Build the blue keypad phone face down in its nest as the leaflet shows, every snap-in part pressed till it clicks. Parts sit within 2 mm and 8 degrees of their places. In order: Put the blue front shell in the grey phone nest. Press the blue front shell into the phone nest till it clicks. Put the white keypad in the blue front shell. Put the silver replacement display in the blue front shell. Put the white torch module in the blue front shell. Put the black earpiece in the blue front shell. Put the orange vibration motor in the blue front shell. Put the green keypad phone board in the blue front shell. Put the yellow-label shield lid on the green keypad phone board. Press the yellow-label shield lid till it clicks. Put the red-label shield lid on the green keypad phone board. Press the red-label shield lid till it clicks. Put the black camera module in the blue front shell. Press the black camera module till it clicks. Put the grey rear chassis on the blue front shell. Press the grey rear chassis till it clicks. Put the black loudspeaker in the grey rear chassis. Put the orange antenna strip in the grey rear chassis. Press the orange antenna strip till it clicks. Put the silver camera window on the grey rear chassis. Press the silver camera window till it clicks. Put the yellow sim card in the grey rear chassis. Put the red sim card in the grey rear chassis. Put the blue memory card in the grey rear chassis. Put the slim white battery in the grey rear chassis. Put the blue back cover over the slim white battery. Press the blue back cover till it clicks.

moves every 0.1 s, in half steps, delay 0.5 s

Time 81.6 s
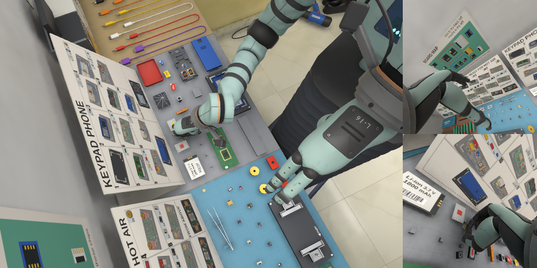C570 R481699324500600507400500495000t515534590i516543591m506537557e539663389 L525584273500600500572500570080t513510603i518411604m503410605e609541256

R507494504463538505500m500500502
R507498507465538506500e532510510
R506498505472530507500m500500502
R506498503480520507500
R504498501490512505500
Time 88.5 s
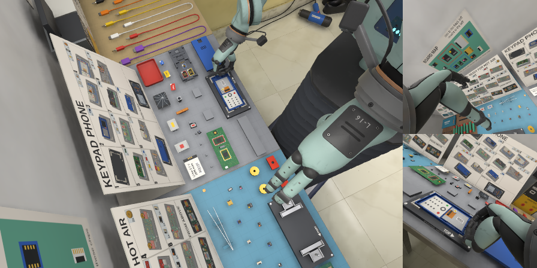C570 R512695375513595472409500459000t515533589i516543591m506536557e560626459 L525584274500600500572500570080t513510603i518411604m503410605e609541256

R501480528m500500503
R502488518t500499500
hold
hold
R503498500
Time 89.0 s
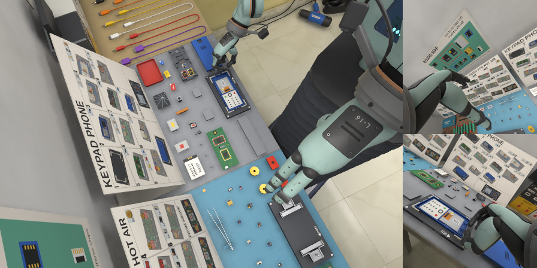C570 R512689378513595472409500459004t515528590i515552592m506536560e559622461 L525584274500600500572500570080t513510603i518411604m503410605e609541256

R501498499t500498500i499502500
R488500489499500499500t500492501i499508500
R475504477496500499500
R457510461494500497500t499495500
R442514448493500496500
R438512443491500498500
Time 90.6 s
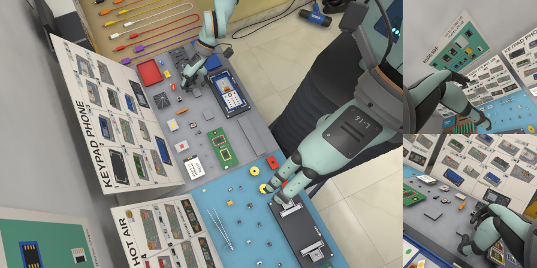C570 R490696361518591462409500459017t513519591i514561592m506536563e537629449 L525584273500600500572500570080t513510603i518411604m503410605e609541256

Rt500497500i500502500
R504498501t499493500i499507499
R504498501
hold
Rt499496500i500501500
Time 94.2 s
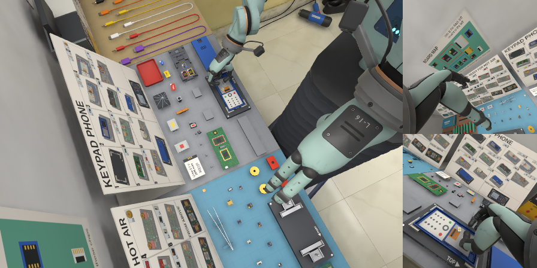C570 R509692365513595472409500459005t515525590i515550591m505536562e553634453 L525584274500600500572500570080t513510603i518411604m503410605e609541256

R499498489501432501500
R500498492501434501500
R497494497503450503500
R497494500501466501500e438440452
R504496498500472500500
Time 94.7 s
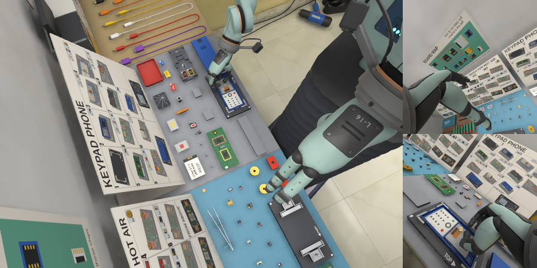C570 R509693364518596477421500438005t515526590i515550591m505537561e541625454 L525584274500600500572500570080t513510603i518411604m503410605e609541256

R503496500501474501500
R501496499503474503500
R503498494503460503500
R505498491500440503500
R505496491497432503500
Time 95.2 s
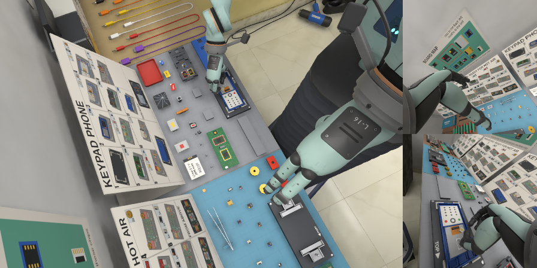C570 R508693362524596490462500408005t515527590i515551591m505536562e514602442 L525584273500600500572500570080t513510603i518411604m503410605e610541256

R502498491497434503500
R502498491500446503500
R503496494500460503500
R503496497500476503500
hold
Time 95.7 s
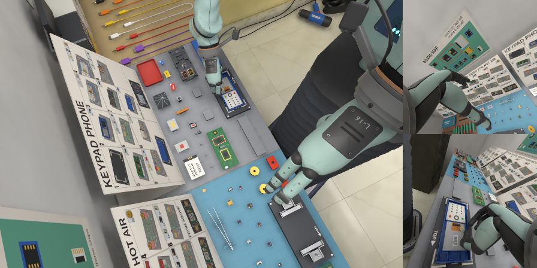C570 R508693362523597500498501400004t515527590i515551591m505536562e509601436 L525584273500600500572500570080t513510603i518411604m503410605e609541256

hold
R512504505
R517512508
R512510505
R504506501
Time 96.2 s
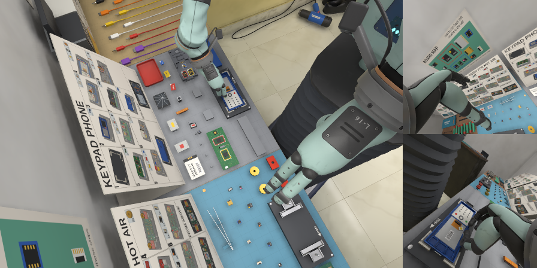C570 R508694360519598508541500409004t515527590i515551591m505536562e507608432 L525584273500600500572500570080t513510603i518411604m503410605e610541256

R503504500
R503502500
R502500504
R499498507
R498496509
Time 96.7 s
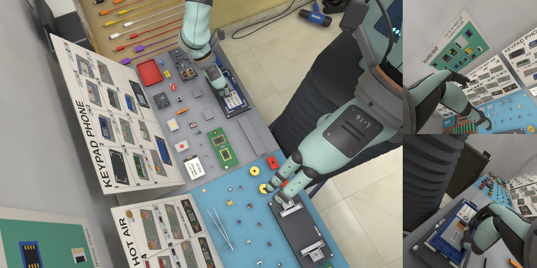C570 R510696361519598509542500409004t515527590i515551591m505536562e508609432 L525584274500600500572500570080t513510603i518411604m503410605e610541256

R498496509
R500496508
R500496508
R498498509
R499498507
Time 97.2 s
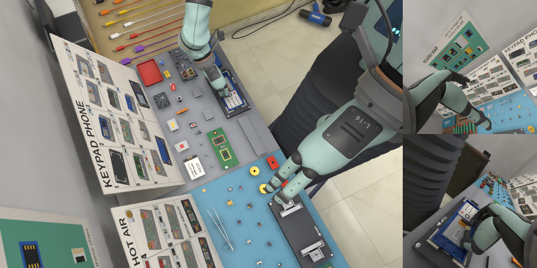C570 R509697362519598509542500409004t515527590i515551591m505536562e508610432 L525584273500600500572500570080t513510603i518411604m503410605e610541256

R502496504
R501496501
hold
hold
R504496498501488499500
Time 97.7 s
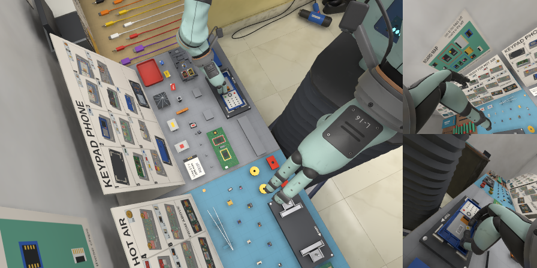C570 R508697365519598509542500409004t515527590i515551591m505536562e509609433 L525584274500600500572500570080t513510603i518411604m503410605e610541256

R504494498503474497500
R504496498504464496500
R503496497506458497500
R503496497506456497500
R504496498506458497500
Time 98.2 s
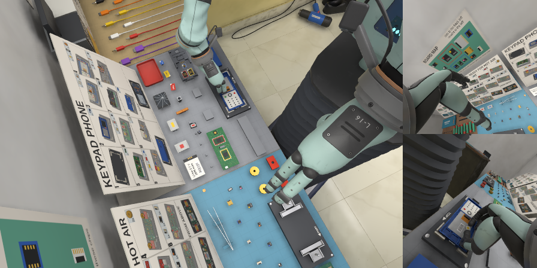C570 R508697365519598509542500409004t515527590i515551591m505536562e509609434 L525584274500600500572500570080t513510603i518411604m503410605e610541256

R506498500504464498500
R504498498503472500500
R504498498503486500500
Rt500502500i500498500
Rt500504500i500495500
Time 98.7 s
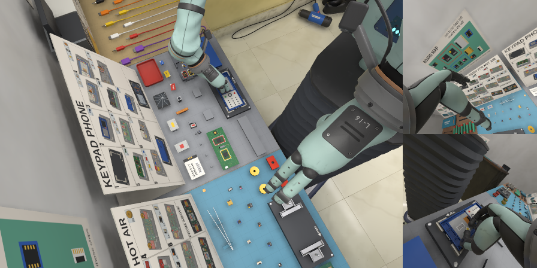C570 R508697365517597518570501428004t515527590i515551591m505536562e505613427 L525584273500600500572500570080t513510603i518411604m503410605e610541256

hold
R501498501t500503500i501495500
Rt500503500i501495500
Ri501495500
Rt500500499i500499499m500500499
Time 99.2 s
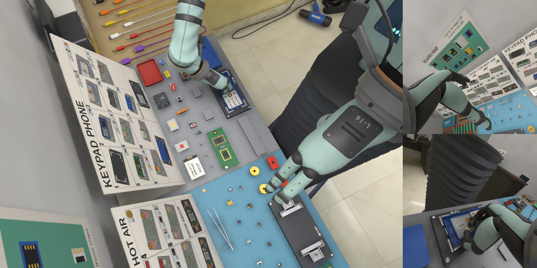C570 R509697365514596524583502444004t515527590i515551591m505536562e503615422 L525584273500600500572500570080t513510603i518411604m503410605e610541256

hold
Rm500500498
Rt501502499i500499499
hold
hold
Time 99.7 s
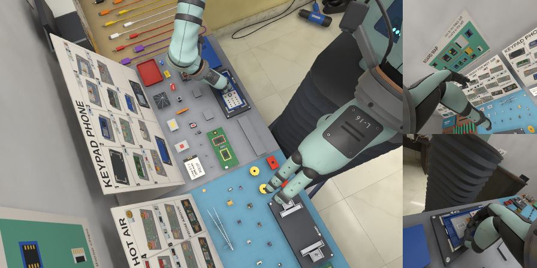C570 R509697365514596524583502444000t515530591i516546593m505536562e503615422 L525584274500600500572500570080t513510603i518411604m503410605e610541256

R504490501500502500500
R504486504500506500500
R506488508500512500500m500500499
R506494511500518500500
R506496514500520500500e505482518
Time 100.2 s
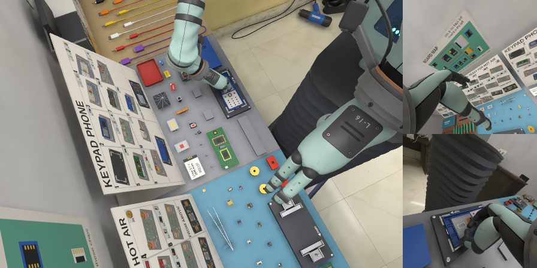C570 R509697365514596524583502444000t515530590i516546592m505537560e503615422 L525584274500600500572500570080t513510603i518411604m503410605e610541256

R508496515500520500500
R506496514500522500500
R506496514500522500500
R508496512499520501500
R506496514500520500500
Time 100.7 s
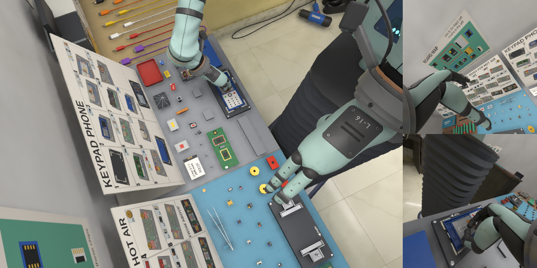C570 R509695366516596523578502437000t515530590i516546592m506537560e504613425 L525584273500600500572500570080t513510603i518411604m503410605e610541256

R506496514500522500500
R506496514500522500500
R509496514500520500500
R508496512500520500500
R506496511500518500500
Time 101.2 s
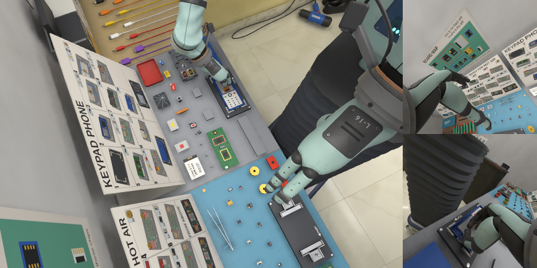C570 R511695370520596519563502423000t515530590i516546592m506537559e506608431 L525584274500600500572500570080t513510603i518411604m503410605e610541256

R505496510500512500500
R504498504500506500500
hold
hold
hold
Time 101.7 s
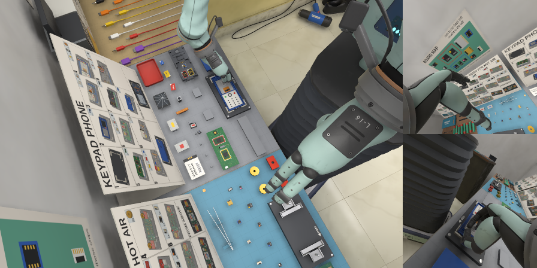C570 R512695374524596514545502411000t515530590i516546592m506537559e510603437 L525584274500600500572500570080t513510603i518411604m503410605e610541256

R501498499502500491500
R501498499508500483500
R500500497510500480500
R500500497509500481500
R503502497
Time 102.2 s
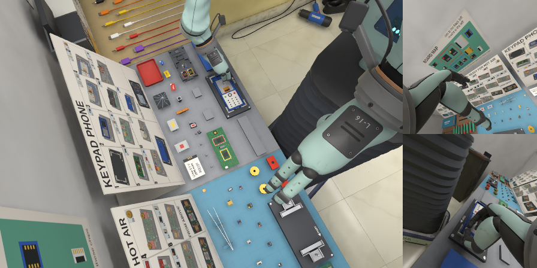C570 R513695375525596513541502409000t515530590i516546592m506537559e510602437 L525584273500600500572500570080t513510603i518411604m503410605e610541256

R503502500t499501500i500499500
Rt500501500
Rt500499500i500501500
Ri500502500
Rt501497500i500503500
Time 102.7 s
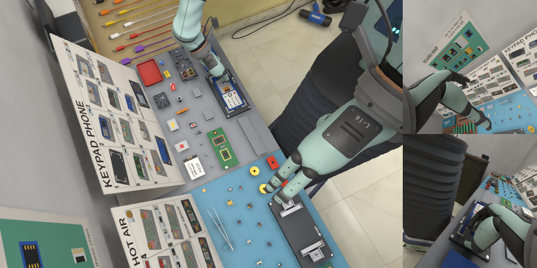C570 R512695375539590519541502409000t515530590i516546592m506537559e508607434 L525584273500600500572500570080t513510603i518411604m503410605e610541256

Rt500498500i499505500m500500501
Rm500500502
hold
R503496500m500500502
R499492499
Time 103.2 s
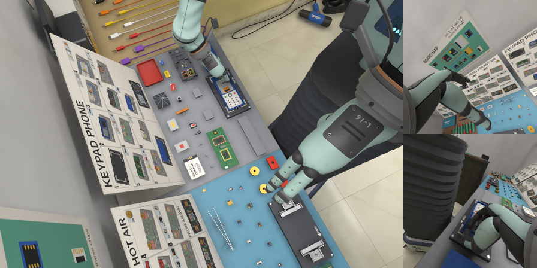C570 R513696375539590519541502409000t515529590i516547592m506537559e508608433 L525584274500600500572500570080t513510603i518411604m503410605e610541256

R494488495
R490488493
R490488493
R494492495
hold
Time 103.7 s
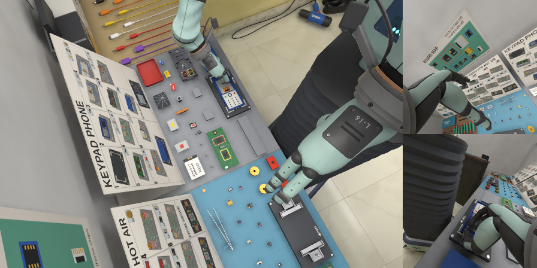C570 R512696375539590519541502409004t515527590i515552592m506536562e508608433 L525584274500600500572500570080t513510603i518411604m503410605e610541256

hold
hold
R502492489500506500500t500497500i500503500
R504488474500514500500
R504488463499518501500i500502500
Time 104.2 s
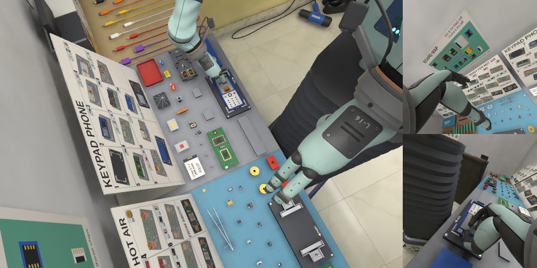C570 R510694373539590519541502409004t515527590i515552592m506536562e508607433 L525584273500600500572500570080t513510603i518411604m503410605e610541256

R503492455500520503500
R504496439500528503500
R505496423497538503500
R507498409497544506500
R508498402499548507500e477506460
R507496406497544506500
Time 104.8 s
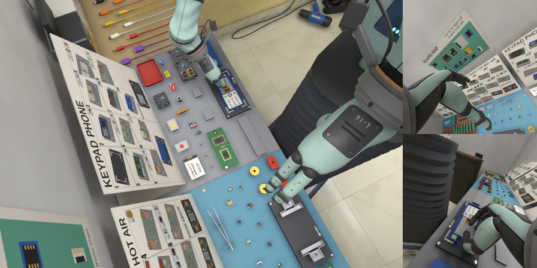C570 R510692368540590516533502406008t515525590i515554592m506536562e507607432 L525584274500600500572500570080t513510603i518411604m503410605e610541256

R504494415499540504500
R508494420499538504500e479508451
R512494419499536504500e501550472
R510494417499538504500
R504496412499544507500
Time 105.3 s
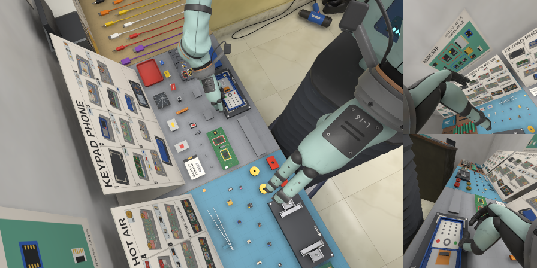C570 R510693346540592502498503400008t515524590i515554592m506536562e504610426 L525584274500600500572500570080t513510603i518411604m503410605e610541256

R502496402500550508500
R505498396502552507500
R506498395502552507500
R505500402502548507500
R506504413503542506500
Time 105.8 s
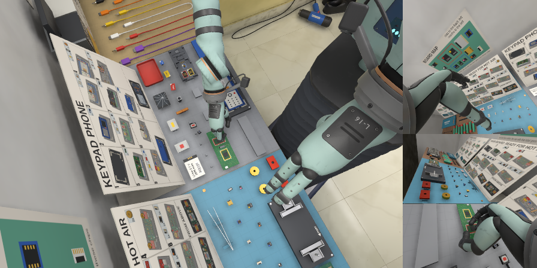C570 R512692322536593488463502407008t515524590i515554592m506536562e501619415 L525584273500600500572500570080t513510603i518411604m503410605e610541256

R506514440503530506500
R504526469502518504500
R505520488
R503506500
hold
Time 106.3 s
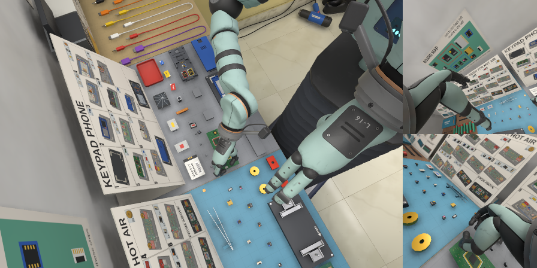C570 R512693294523594476426501433008t515524590i515554592m506536562e512645395 L525584273500600500572500570080t513510603i518411604m503410605e609541256

R501498501
hold
hold
R509504490500502500500
R513510482
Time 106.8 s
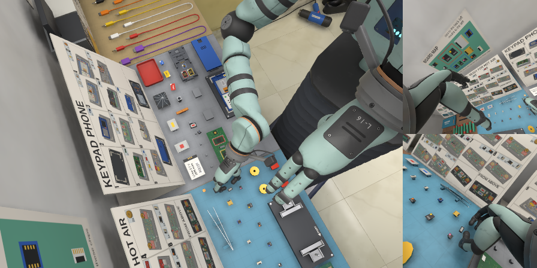C570 R512697285518595474416500445008t515524590i515554592m506536562e519651384 L525584273500600500572500570080t513510603i518411604m503410605e609541256

R511508488
R506506497
R501504501
R501502501e497496497
Re496494496
hold
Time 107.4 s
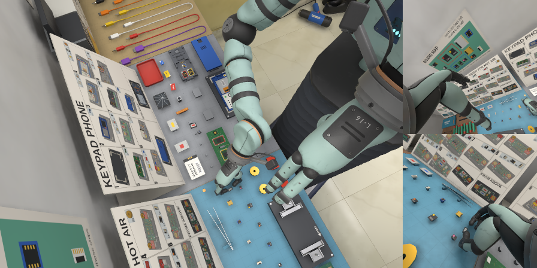C570 R513699283517595474416501446008t515524590i515554592m506536562e520652382 L525584273500600500572500570080t513510603i518411604m503410605e609541256

hold
Rt500503500i500497500
Rt500505500i501495500
Ri501495500
Ri501495500
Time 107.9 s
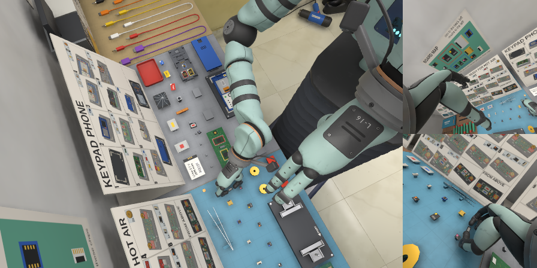C570 R514700282517595474416500446008t515524590i515554592m506536562e520652381 L525584273500600500572500570080t513510603i518411604m503410605e609541256

Rt500497500i500498499
Rt500498499m500500499
Rt500499499m500500498
Rt500501500i500498500
Rm500500498
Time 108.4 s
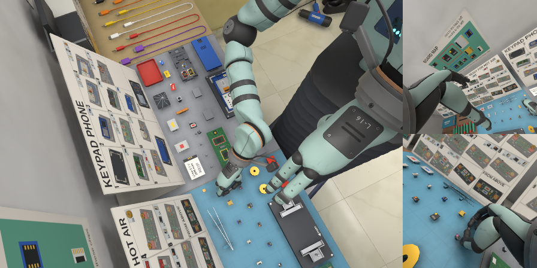C570 R514700282517595474416500446002t515528591i516550592m506536562e520652381 L525584273500600500572500570080t513510603i518411604m503410605e609541256

hold
Rt500502499i500498499
R501496501t500503499
R501490501
R501482501
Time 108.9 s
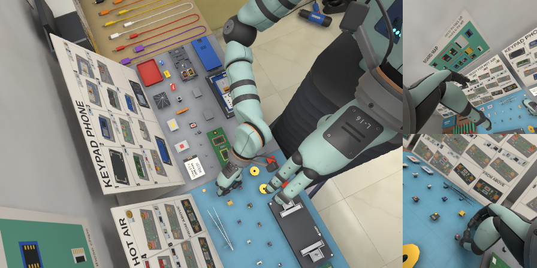C570 R514700282517595474416500446003t515526590i515548592m506536560e520652381 L525584273500600500572500570080t513510603i518411604m503410605e609541256

R501476501
R501472501
R502472510
R501474523501502501500
R499482531
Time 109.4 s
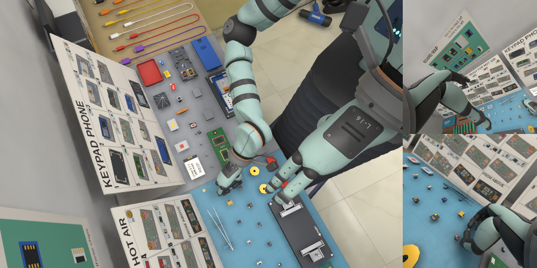C570 R514699282517595474416500446003t515526591i515548592m506537559e520652381 L525584273500600500572500570080t513510603i518411604m503410605e609541256

R500490535500502500500
R499494543
R498496547500502500500
R498498555500504500500e495492553
R497498565
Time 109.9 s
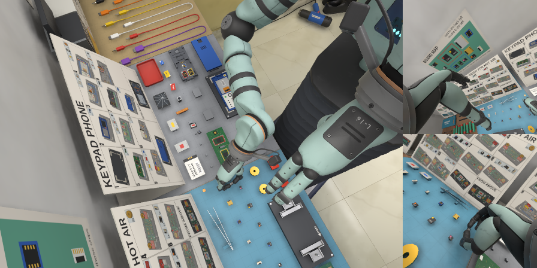C570 R513693286517595474415500447003t515526591i515548592m506537559e519651384 L525584273500600500572500570080t513510603i518411604m503410605e609541256

R498498571500502500500
R498498571500504500500
R498498571
R498498571501504501500
R498498571
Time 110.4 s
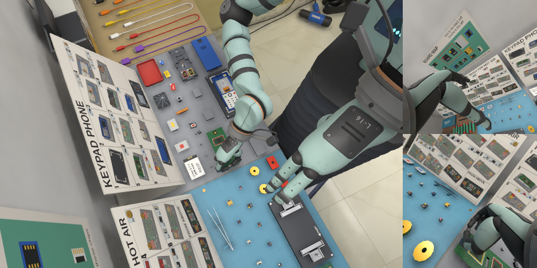C570 R513692299516595473414500449003t515526591i515548592m506537559e518650396 L525584273500600500572500570080t513510603i518411604m503410605e609541256

R498498571500504500500e502464564
R499498569
R499498569501502499500
R498498571501504499500
R498498571500504500500
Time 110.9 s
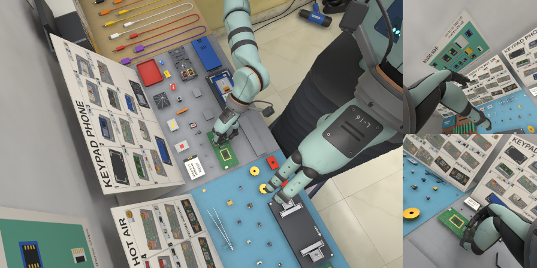C570 R511692321515595473413500452003t515526591i515548592m506537559e520644419 L525584274500600500572500570080t513510603i518411604m503410605e609541256

R498498571501504501500
R498498571
R498498571500502500500
R498498571500504500500e513442542
R499498564e513446536
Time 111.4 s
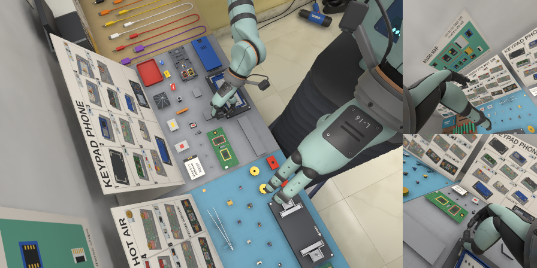C570 R510692339515595472411500454003t515526591i515548592m506537559e522635433 L525584274500600500572500570080t513510603i518411604m503410605e609541256

R498498555500504500500e514456529
R499498548
R501500541
R500502535501502501500
R500508533
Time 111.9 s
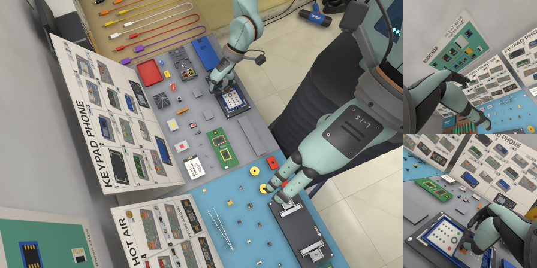C570 R509692359514595472410500457003t515526591i515548592m506537559e526620447 L525584274500600500572500570080t513510603i518411604m503410605e609541256

R501512523
R502510510
R502506504
hold
hold
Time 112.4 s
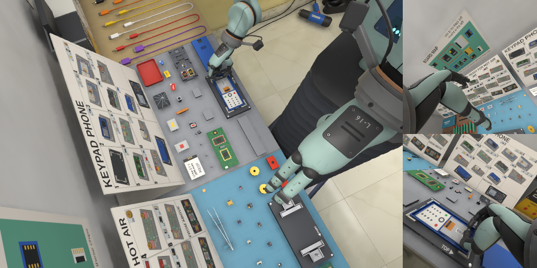C570 R509693371513595472409500459003t515526591i515548592m506537559e530610453 L525584274500600500572500570080t513510603i518411604m503410605e609541256

hold
R501498499493498499500
R501498499486496495500
R500500500486496495500
R500500500487496496500
R501500499491498498500
